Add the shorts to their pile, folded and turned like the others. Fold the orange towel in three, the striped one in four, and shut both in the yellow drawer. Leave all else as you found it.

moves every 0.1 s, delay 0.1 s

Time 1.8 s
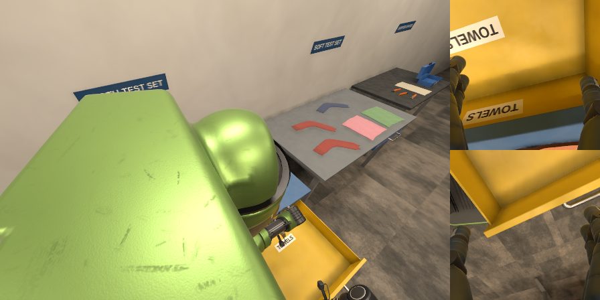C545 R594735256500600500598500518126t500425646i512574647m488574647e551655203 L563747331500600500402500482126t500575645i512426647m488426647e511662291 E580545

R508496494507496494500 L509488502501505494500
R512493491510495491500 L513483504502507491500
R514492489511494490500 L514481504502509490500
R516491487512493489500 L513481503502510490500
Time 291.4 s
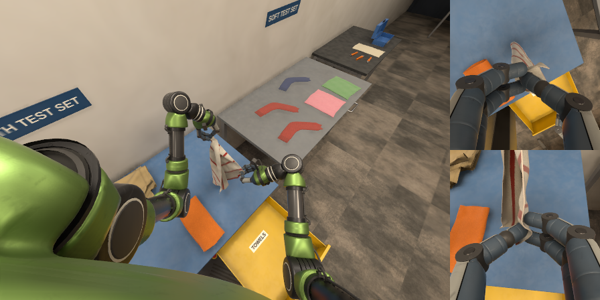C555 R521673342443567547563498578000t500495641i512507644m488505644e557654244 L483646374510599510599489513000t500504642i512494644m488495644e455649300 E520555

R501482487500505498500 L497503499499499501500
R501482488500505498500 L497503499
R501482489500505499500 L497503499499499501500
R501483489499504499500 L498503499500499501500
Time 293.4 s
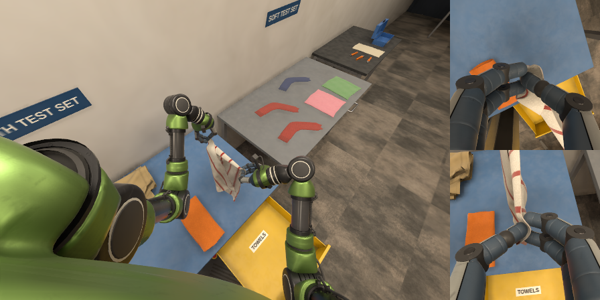C555 R520651332455571553575498566000t500495642i512507645m488504643e556655239 L479651374505600507599494516000t500504642i512494644m488495643e455649299 E520555

hold
hold
hold
hold
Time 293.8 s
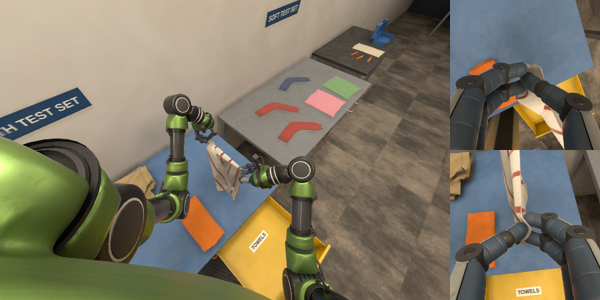C555 R520651332455571554575498566000t500495642i512507645m488504643e556655239 L479651374505600507599494516000t500504642i512494644m488495643e455649299 E520555

hold
hold
hold
hold
hold
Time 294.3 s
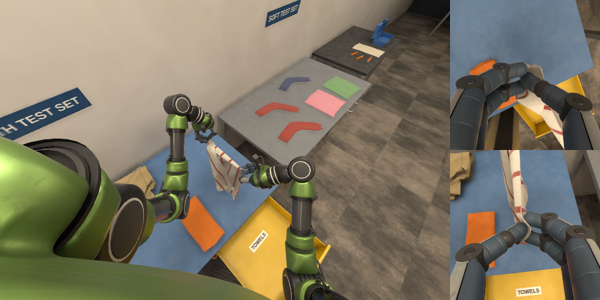C555 R520651332455571554575498566000t500495642i512507645m488504643e556655239 L479651374505600507599494516000t500504642i512494644m488495643e455649299 E520555

hold
hold
hold
hold
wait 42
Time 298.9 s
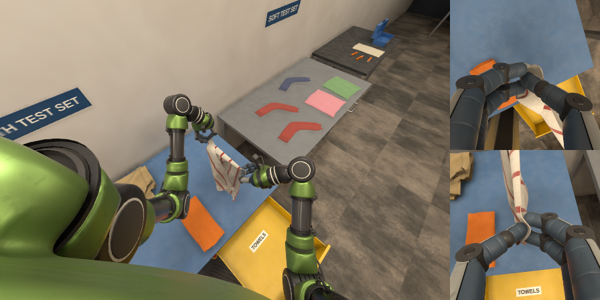C555 R520651332455571554575498566000t500495642i512507645m488505644e556655239 L479651374505600507599494516000t500504642i512494644m488495643e455649299 E520555

hold
hold
hold
hold
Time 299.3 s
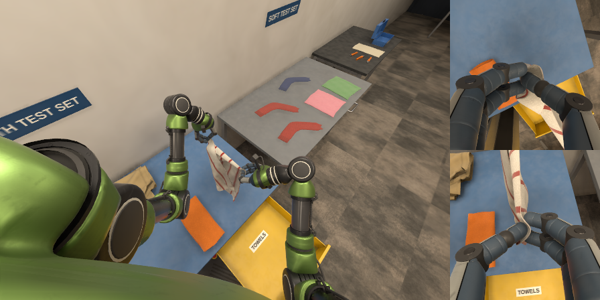C555 R520651332455571554575498566000t500495642i512507645m488505644e556655239 L479651374505600507599494516000t500504642i512494644m488495643e455649299 E520555

hold
hold
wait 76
R501498499 L502502497499499500500
R500497500 L504505496498498499500
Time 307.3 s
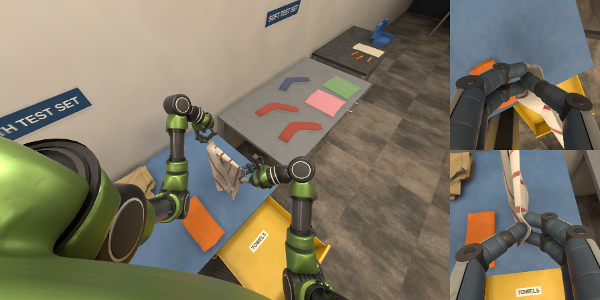C555 R520651332455571554575498566000t500495642i512507645m488505644e556655239 L479651374505600507599494516000t500504642i512494644m488495643e455649299 E520555

R499495500 L505507494496497498500
R499494500 L506508494496496497500
R499493501 L507509493495496497500
R498493501 L508509493495496497500
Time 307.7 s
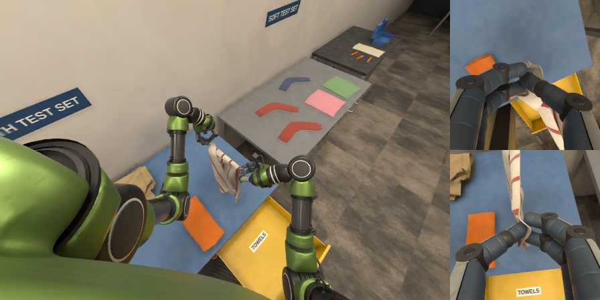C555 R519650332455571554575498566000t500495642i512507645m488505644e556655240 L481654373507600503598492520000t500504642i512494644m488495643e455650297 E520555

R498493501 L508510492495496497500
R498493501 L507511492494496496500
R498492502 L507512493494495496500
R497492502 L507512493494495496500
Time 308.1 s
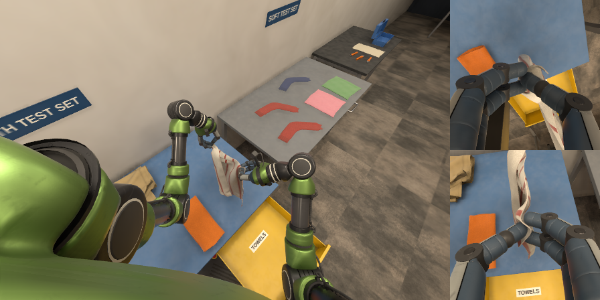C555 R519648333455571554575498566000t500495642i512507645m488505644e556654242 L484658370511599497596490525000t500504642i512494644m488495643e455650295 E520555

R497492502 L507512494494495496500m500516492
R497492502 L507512494493495496500
R497491502501500500500 L506512494493494495500
R498491502 L506512494493494495500
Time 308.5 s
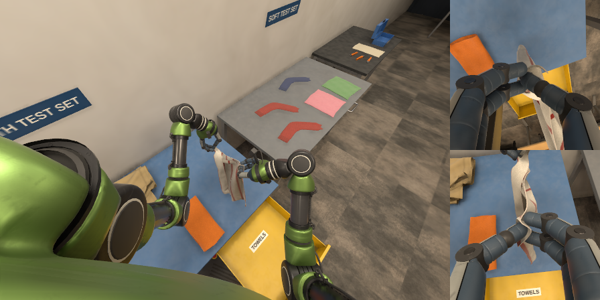C555 R518645335455571554575498566000t500495642i512507645m488505644e556654245 L486662369516598490594488532000t500504642i512494644m488496643e455651293 E520555

R498491502501501501500 L505512495493494495500
R498491502 L505512495492494495500
R497491502 L505512496492494495500
R497491501 L505512496492494495500
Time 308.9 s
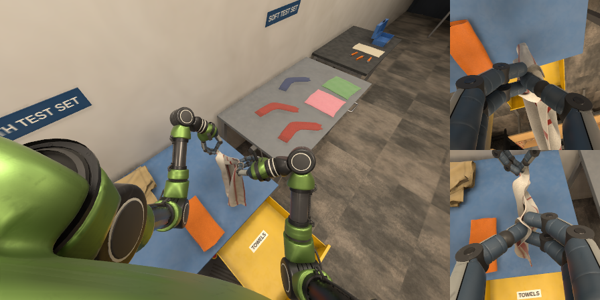C555 R517642336455570555576498565000t500495642i512507645m488505644e556653247 L488666367523596483591486539000t500504642i512494644m488496643e454652292 E520555

R497492501501500501500 L504512497492494495500t500485491i500513494m500510495
R498492501 L503512497492494495500t500500499i500501500m500499501
R498492502 L503511498492494495500t500510503i500494502m500492503
R498492501 L502511498492493495500t500513504i500491502m500490503
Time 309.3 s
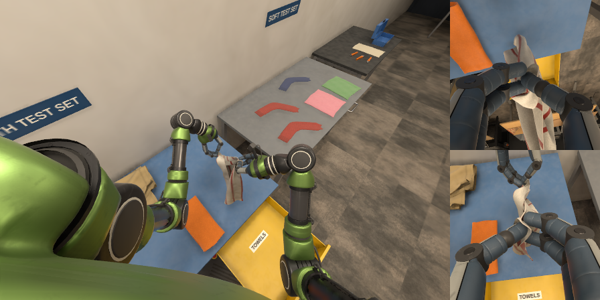C555 R516640336454570555576499565000t500495642i512507645m488505644e556653248 L489670367529592476587485547000t500506642i512492645m488493645e454652291 E520555

R497492501 L502510499492493495500t500515504i500489502m500488502
R498493501 L501509499491493495500t500508502i500493501m500493501
R498493501 L501508499492493495500t500505500i500495500m500494500
R498494501 L501508499492493495500t500503500i500497500m500496500
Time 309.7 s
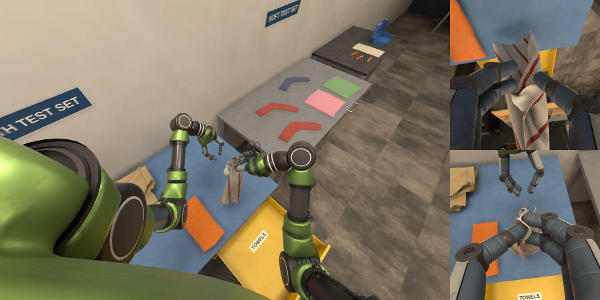C555 R515638337454570555576499565000t500495642i512507645m488505644e555652251 L490673367537588469582485555019t500519646i512483647m488483647e453652291 E520555

R498494500 L501508499492493495500t500504500i500495500m500495500
R499495500501500501500 L500507500491493495500
L499507501491494494500t500505500i500495500m500495500
R500498499 L498506503491493494500t500503500
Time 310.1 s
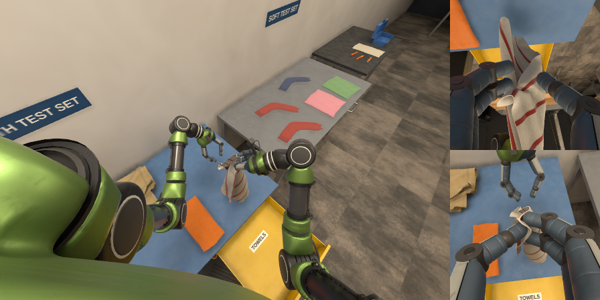C555 R514636338454569555576499565000t500495642i512507645m488505644e555652252 L490676367544582464577486562028t500523646i512478647m488478647e452652291 E520555

R500499499500500500500 L497506504491493494500t500505500i500495500m500495500
L495505505491493495500
L494505506492493495500t500506500i500494500m500494500
L493505507492493495500t500503500i500497500m500497500
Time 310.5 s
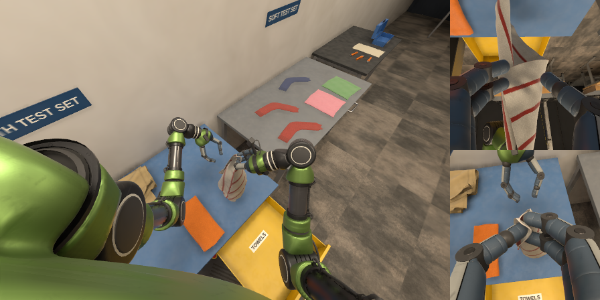C555 R514636338454569555576499565000t500495642i512507645m488505644e555652252 L489678368552575460571488570038t500528646i512473647m488473647e451651293 E520555

L492505507492494495500t500506500i500494500m500494500
L492505508492494495500
L492504508492494495500
L491504509493494495500
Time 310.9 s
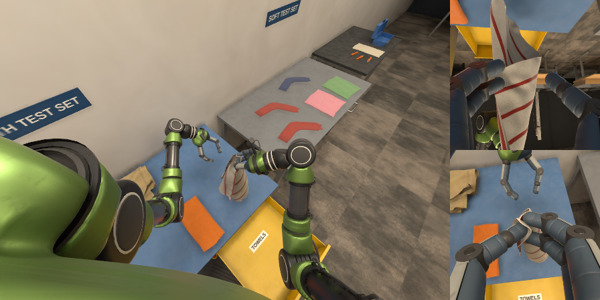C555 R514636338454569555576499565000t500495642i512507645m488505644e555652252 L486679371560568457565491575049t500534646i512468647m488468647e450650296 E520555

L490503509493494496500
L490503509493494496500
L490502509493494496500
L491502509494495496500
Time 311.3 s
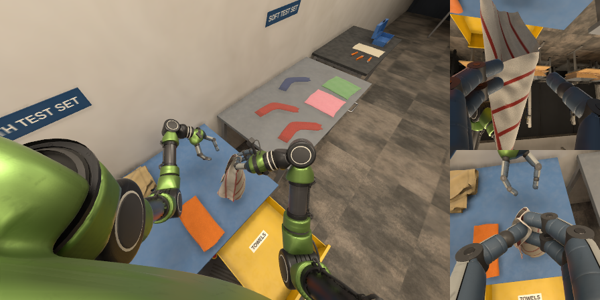C555 R514636338454569555576499565000t500495642i512507645m488505644e555652252 L483680375566561456559494580050t500534646i512467647m488467647e448649299 E520555

L491502509494495496500
L491501509494495496500
L492501508494496497500
L492501508495496497500
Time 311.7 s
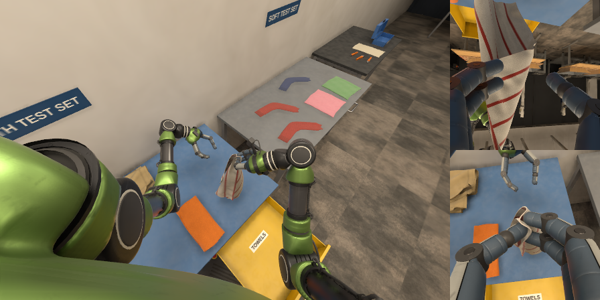C555 R514636338454569555576499565000t500495642i512507645m488505644e555652252 L480681378571555455555498584050t500534646i512467647m488467647e446647303 E520555

L492500507496496498500
L493500506496497498500
L496500504
L498499502499499499500
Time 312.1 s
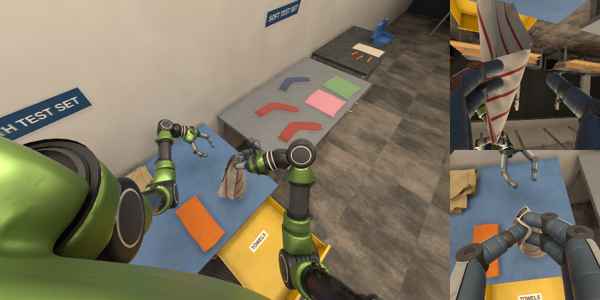C555 R514636338454569555576499565000t500495642i512507645m488505644e555652252 L478682380574551455552500585050t500534646i512467647m488467647e444646306 E520555

L500499500
hold
hold
hold
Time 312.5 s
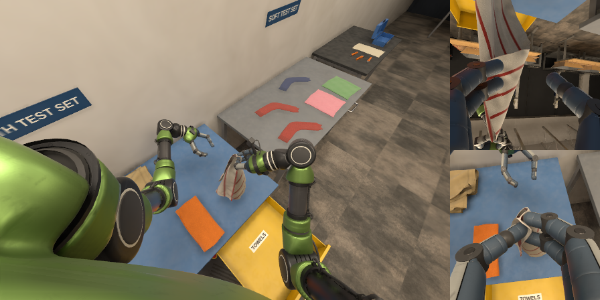C555 R514636338454569555576499565000t500495642i512507645m488505644e555652252 L478682381574550456551500586050t500534646i512467647m488467647e444645306 E520555

hold
R501500498 L501499498
hold
hold
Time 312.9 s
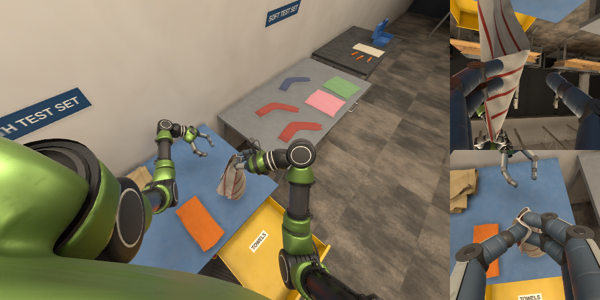C555 R514636338454569555576499565000t500495642i512507645m488505644e555652252 L478682381574550456551500586050t500534646i512467647m488467647e444646306 E520555

L501499498
hold
hold
hold
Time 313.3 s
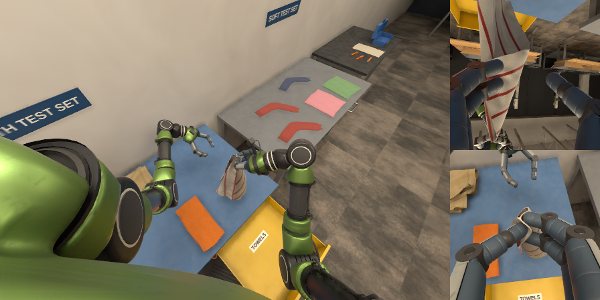C555 R514636338454569555576499565000t500495642i512507645m488505644e555652251 L478682381574550456551500586050t500534646i512467647m488467647e444646306 E520555

hold
hold
hold
hold
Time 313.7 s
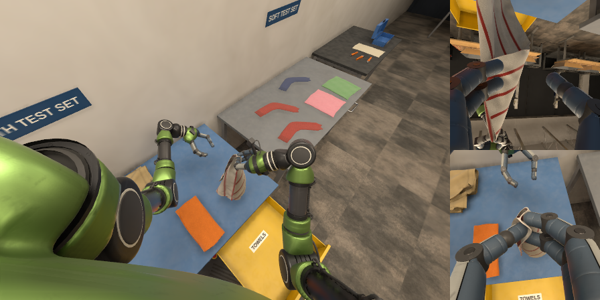C555 R514636338454569555576499565000t500495642i512507645m488505644e555652251 L478682381574550456551500586050t500534646i512467647m488467647e444646306 E520555

hold
hold
hold
hold
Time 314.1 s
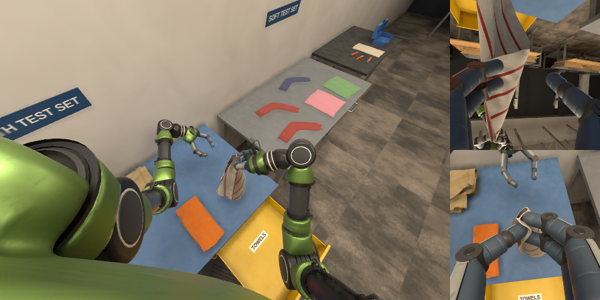C555 R514636338454569555576499565000t500495642i512507645m488505644e555652251 L478682381574550456551500586050t500534646i512467647m488467647e444646306 E520555

hold
hold
hold
hold
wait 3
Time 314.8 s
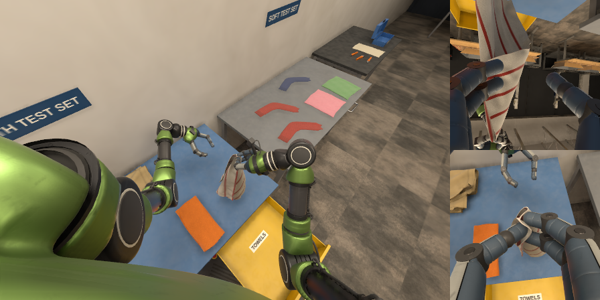C555 R514636338454569555576499565000t500495642i512507645m488505644e555652251 L478682381574550456551500586050t500534646i512467647m488467647e444646306 E520555

hold
hold
hold
hold
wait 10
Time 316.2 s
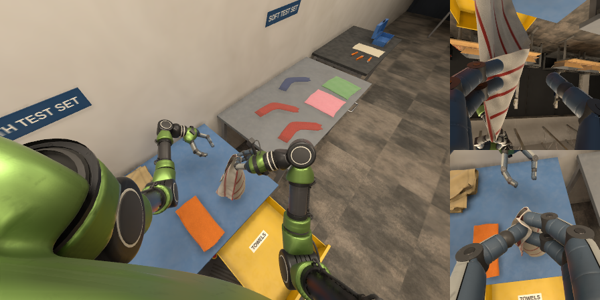C555 R514636338454569555576499565000t500495642i512507645m488505644e555652251 L478682381574550456551500586050t500534646i512467647m488467647e444646306 E520555

hold
hold
hold
hold
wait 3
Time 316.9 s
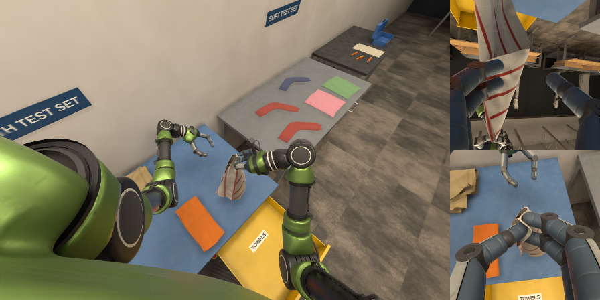C555 R514636338454569555576499565000t500495642i512507645m488505644e555652251 L478682381574550456551500586050t500534646i512467647m488467647e444646306 E520555

hold
hold
hold
hold
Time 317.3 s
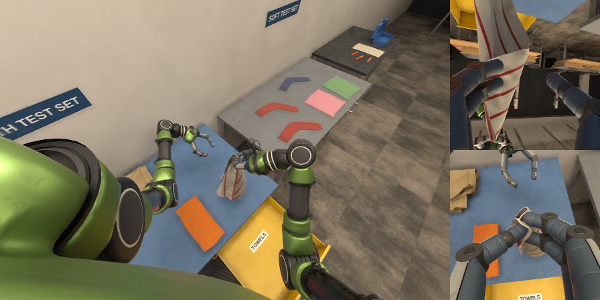C555 R514636338454569555576499565000t500495642i512507645m488505644e555652251 L478682381574550456551500586050t500534646i512467647m488467647e444646306 E520555

hold
hold
hold
hold
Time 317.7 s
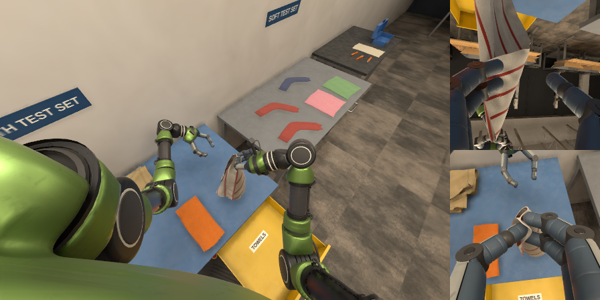C555 R514636338454569555576499565000t500495642i512507645m488505644e555652251 L478682381574550456551500586050t500534646i512467647m488467647e444646306 E520555

hold
hold
hold
hold
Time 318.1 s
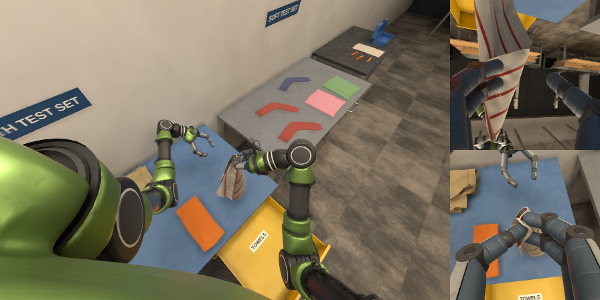C555 R514636338454569555576499565000t500495642i512507645m488505644e555652251 L478682381574550456551500586050t500534646i512467647m488467647e444646306 E520555

hold
hold
hold
hold
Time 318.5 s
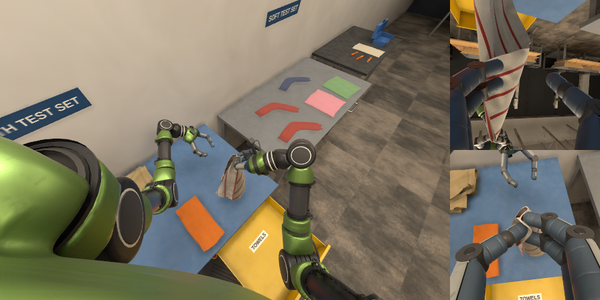C555 R514636338454569555576499565000t500495642i512507645m488505644e555652251 L478682381574550456551500586050t500534646i512467647m488467647e444646306 E520555

hold
hold
hold
hold
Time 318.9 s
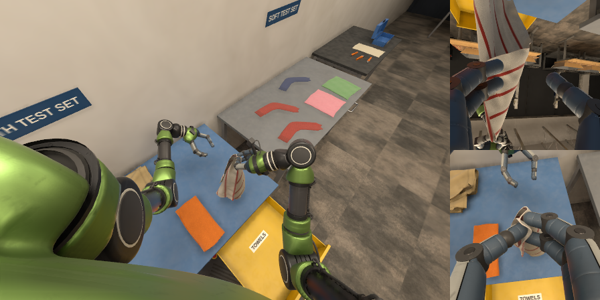C555 R514636338454569555576499565000t500495642i512507645m488505644e555652251 L478682381574550456551500586050t500534646i512467647m488467647e444646306 E520555

hold
hold
hold
hold
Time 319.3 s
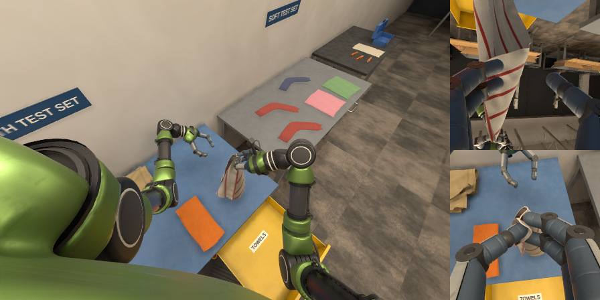C555 R514636338454569555576499565000t500495642i512507645m488505644e555652251 L478682381574550456551500586050t500534646i512467647m488467647e444646306 E520555

hold
hold
hold
hold
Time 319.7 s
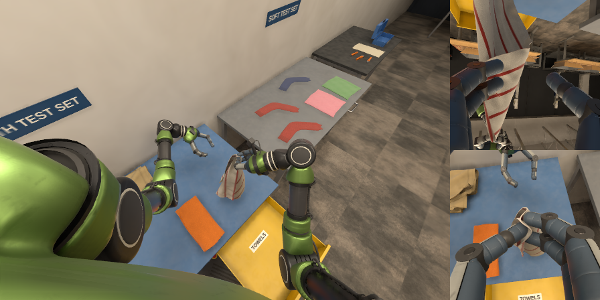C555 R514636338454569555576499565000t500495642i512507645m488505644e556652251 L478682381574550456551500586050t500534646i512467647m488467647e444646306 E520555

hold
hold
hold
hold
